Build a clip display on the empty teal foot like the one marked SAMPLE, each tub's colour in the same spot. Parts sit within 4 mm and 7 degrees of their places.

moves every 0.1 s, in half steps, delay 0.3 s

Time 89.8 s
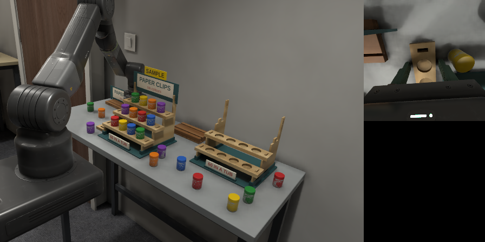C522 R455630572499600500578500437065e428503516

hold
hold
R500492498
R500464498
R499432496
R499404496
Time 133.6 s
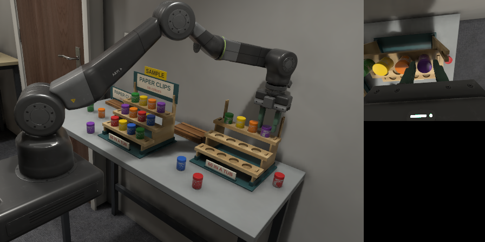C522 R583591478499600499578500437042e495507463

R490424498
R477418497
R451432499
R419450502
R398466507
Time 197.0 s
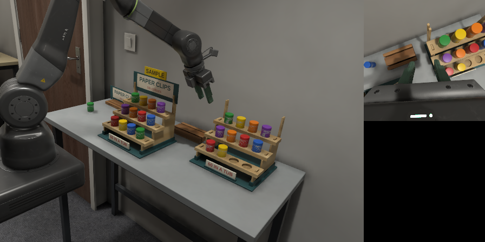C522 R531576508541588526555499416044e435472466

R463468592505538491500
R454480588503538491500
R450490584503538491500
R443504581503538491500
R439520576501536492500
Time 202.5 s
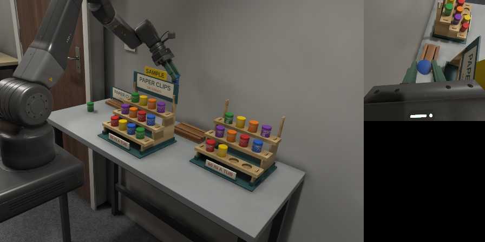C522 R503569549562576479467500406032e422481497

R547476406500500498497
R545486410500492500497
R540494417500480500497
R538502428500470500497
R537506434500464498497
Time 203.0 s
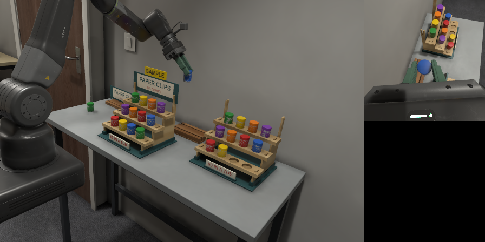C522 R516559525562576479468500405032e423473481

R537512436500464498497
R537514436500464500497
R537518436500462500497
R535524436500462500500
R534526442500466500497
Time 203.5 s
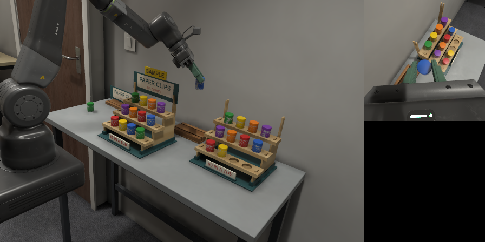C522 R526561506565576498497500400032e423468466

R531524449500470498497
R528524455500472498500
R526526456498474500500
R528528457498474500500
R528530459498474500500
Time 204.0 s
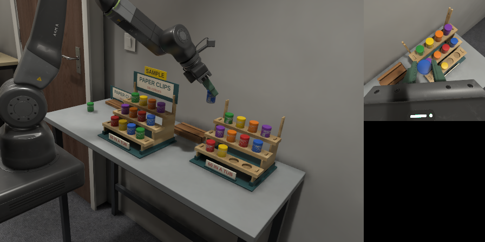C522 R537568489563575521531501405032e429468458

R530538457500470500500
R533548453500466500500
R539556452500464500500
R544566453500464500500
R542578457500468500500
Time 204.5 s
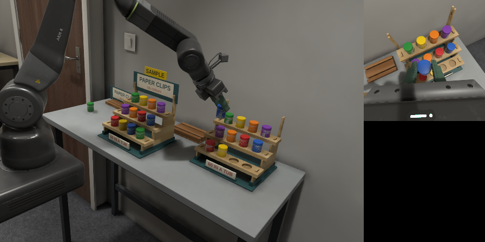C522 R546578477555575536555500416032e442473453

R539586464500472498500
R527582478500478498500
R514570488500488500500
R505546495500494500500
hold
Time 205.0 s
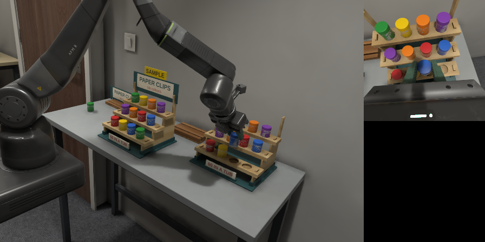C522 R556598467544575549575500433032e462485446

hold
hold
hold
hold
R496498501
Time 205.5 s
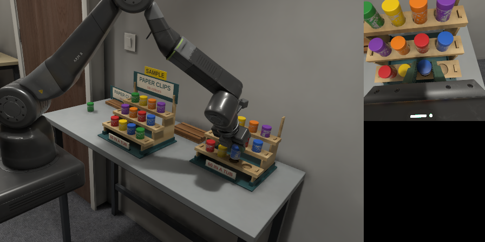C522 R558606466542575551577500437032e470492444

hold
R496498501
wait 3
R496502501
R496508501
R496510501500502498500
R498510498
R498510498
R498510498
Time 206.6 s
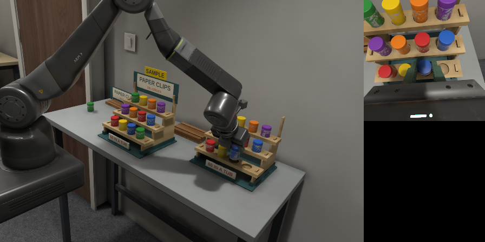C522 R557607467541575551577500437032e471492444

R496508501
R496506501
R498504500
hold
hold
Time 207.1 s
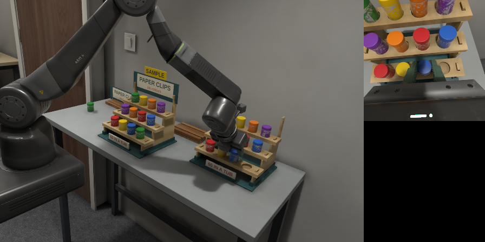C522 R557610466542575551577500436032e472493444

R498498500498500500510
R498498500500500500508
hold
hold
hold
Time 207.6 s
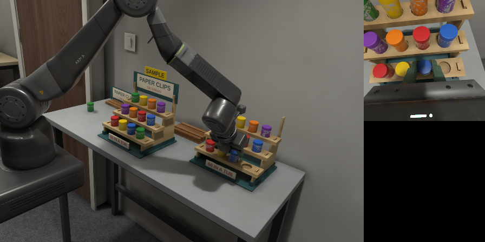C522 R557611466542575550577500436032e472494444

R496476501
R494444501
R479422507498498500500
R456416517494500503500
R432426530493500505500
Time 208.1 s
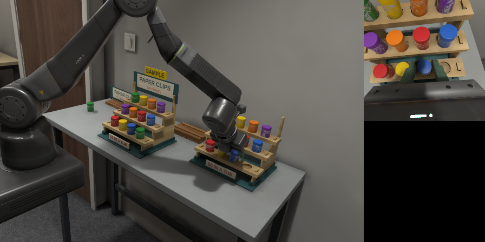C522 R557608467542575551577500436040e469491444

R413442539493500505500
R405458542493500507500
R402468545491500507500
R400478549491500507500
R399484552491500507500
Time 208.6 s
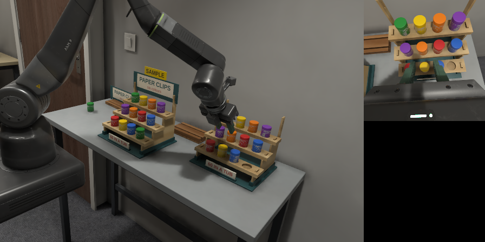C522 R541589474540579547577499436040e448476450

R399486554491498507500
R401488555491498507500
R401494555493500509500
R401496557493500509500
R402498559491500507500
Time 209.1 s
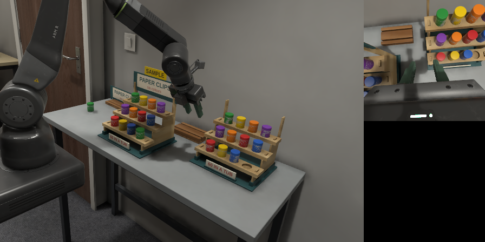C522 R517584486534585540577499436040e431468454

R404500561491500507500
R404502561491500507500
R406504561491500507500
R407504565493500509500
R409506566493500509500
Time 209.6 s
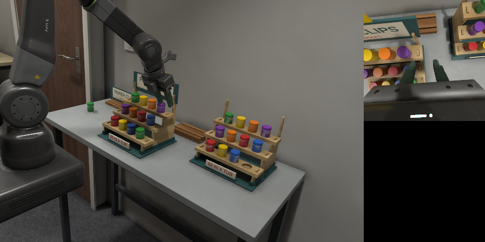C522 R491583502528590533577499436040e415464456

R409510566491500509500
R411510568491500509500
R411512570493500509500
R414514572493500507500
R416514571493500509500
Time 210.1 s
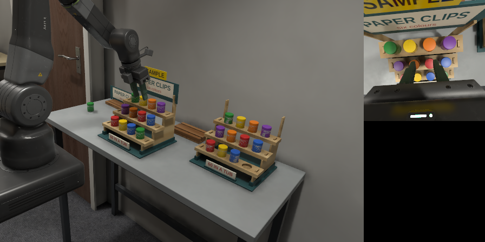C522 R464585521521595524577499437040e406464462

R416516571491500509500
R416518573491500509500
R418520577491500509500
R420522577493500509500
R422524576493500509500
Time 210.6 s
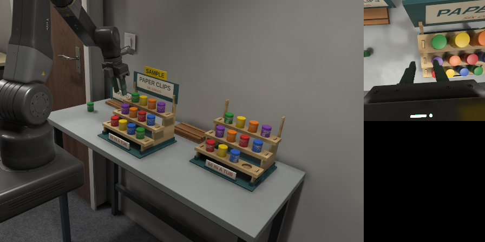C522 R443589539516597518577499437040e403466472

R424526576491500509500
R425528578491500509500
R426532576493500507500
R430534575493500507500
R434542575493500507500
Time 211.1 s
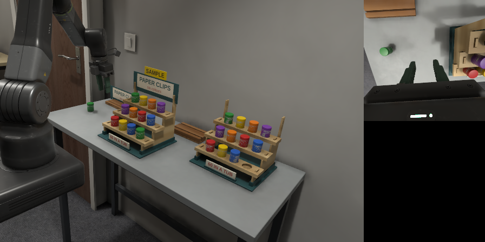C522 R421595560509599509577499437040e397473490

R438550572493500507500
R450556556495500507500
R467556537
R482540517500500502500
R495516505500500502500
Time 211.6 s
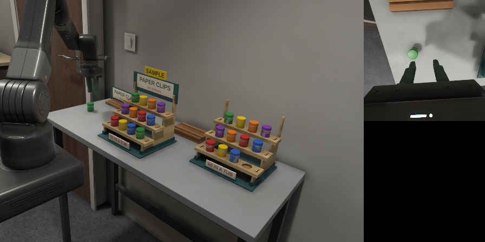C522 R401608583502600501577499437040e389490514

hold
hold
hold
hold
hold
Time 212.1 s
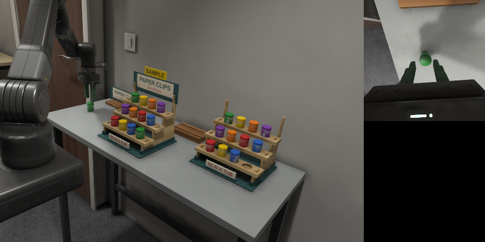C522 R398615586500600500577500437040e388494518

R503498493
hold
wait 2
R500516498500500500504
R500532498
R500538498
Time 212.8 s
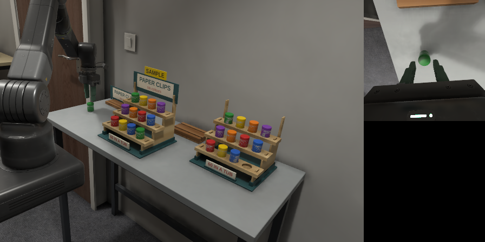C522 R398615586500600500577500437040e388494518

R499532496
R499518496
hold
hold
hold
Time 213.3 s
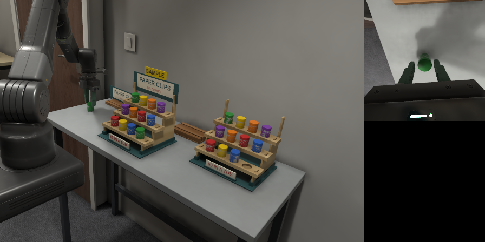C522 R398623586500600500577500437044e387498522

hold
hold
R502498498500500500485
hold
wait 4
R501482496500500500496
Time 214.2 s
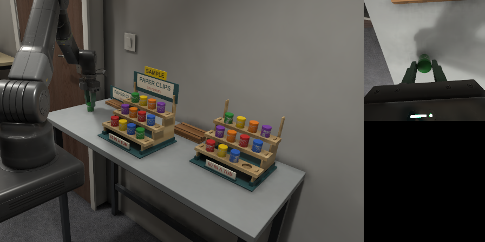C522 R398623586500600500577500437032e388498522

R503450491
R513426476
R525416454
R537420436
R543432425
R551444420
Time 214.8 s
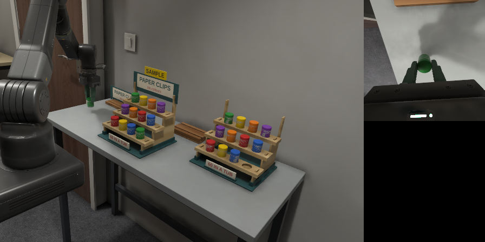C522 R400612583500600500577500437032e390489513

R554452415
R558458414
R562464414
R564470414
R566472413
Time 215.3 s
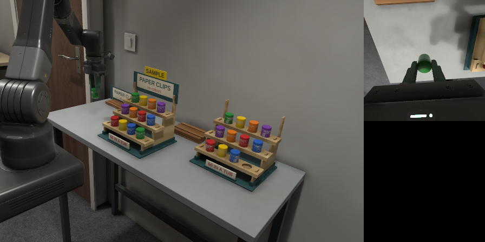C522 R413596562500600500577500437032e396474493

R568476415
R570478417
R573480418
R575482420
R577486422
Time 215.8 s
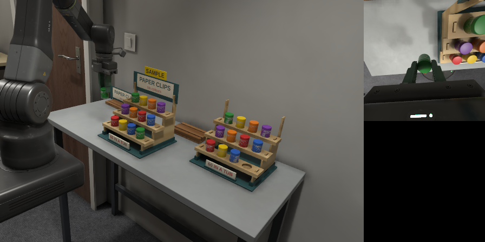C522 R429589541500600500577500437032e401468478

R578486424
R580488425
R584490427
R586492428
R587492432
